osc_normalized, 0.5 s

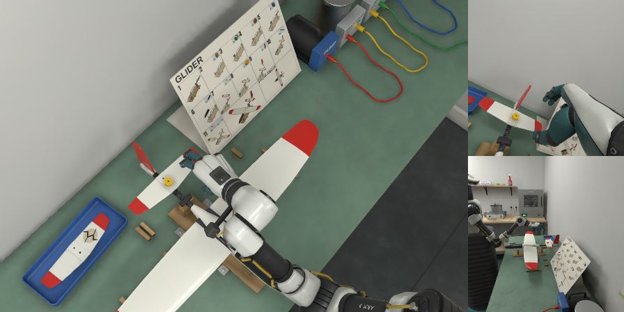R 588 -291 245, 47 -13 -87, 82 -31 48, 62, tips 15 8 124, 24 85 126, 6 85 125, -10 40 66, -21 39 59. Base. Camera 293 131 1441, 18 -39 -90, -87 -48 3

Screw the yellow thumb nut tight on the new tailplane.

[-0.068, -0.008, 0.065, -0.070, -0.086, 0.145, -0.30, 0.000, 0.000, 0.000, 0.000, 0.000, 0.000, 0.000, 0.000, 0.000, 0.000, 0.000, 0.000, 0.000, 0.000, 0.000, 0.000, 0.000, 0.000]
